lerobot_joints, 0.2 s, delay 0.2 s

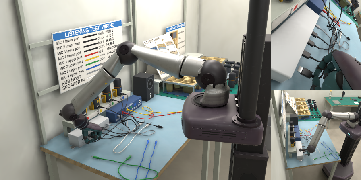R joints 10 79 32 63 116 -79 -27, 598 -29 31, 0 3 -100, -40 -91 -3, 0, tips 17 38 107, 19 52 109, 7 45 62, -10 43 55, -22 42 50. Torso joints 775. Base. Camera 62 1009 729, 26 -90 -35, -96 -27 -4
{"j1.pos": 9.6, "j2.pos": 79.4, "j3.pos": 32.2, "j4.pos": 63.4, "j5.pos": 115.8, "j6.pos": -79.1, "j7.pos": -27.5, "grip.pos": 0, "thumb_x.pos": 16.7, "thumb_y.pos": 38.4, "thumb_z.pos": 106.6, "index_x.pos": 18.9, "index_y.pos": 52.1, "index_z.pos": 108.9, "middle_x.pos": 7.0, "middle_y.pos": 44.9, "middle_z.pos": 62.2, "ring_x.pos": -10.4, "ring_y.pos": 43.4, "ring_z.pos": 55.2, "little_x.pos": -22.4, "little_y.pos": 41.6, "little_z.pos": 50.3, "t1.pos": 774.9, "forward.pos": 0.0, "left.pos": 0.0, "turn_left.pos": 0.0}

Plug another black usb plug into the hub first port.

{"j1.pos": 9.9, "j2.pos": 77.4, "j3.pos": 31.3, "j4.pos": 67.9, "j5.pos": 112.4, "j6.pos": -74.0, "j7.pos": -24.1, "grip.pos": 0, "thumb_x.pos": 18.6, "thumb_y.pos": 46.5, "thumb_z.pos": 102.5, "index_x.pos": 20.9, "index_y.pos": 43.9, "index_z.pos": 103.0, "middle_x.pos": 6.9, "middle_y.pos": 45.0, "middle_z.pos": 62.1, "ring_x.pos": -10.8, "ring_y.pos": 42.8, "ring_z.pos": 55.6, "little_x.pos": -22.1, "little_y.pos": 41.6, "little_z.pos": 50.3, "t1.pos": 774.9, "forward.pos": 0.0, "left.pos": 0.0, "turn_left.pos": 0.0}
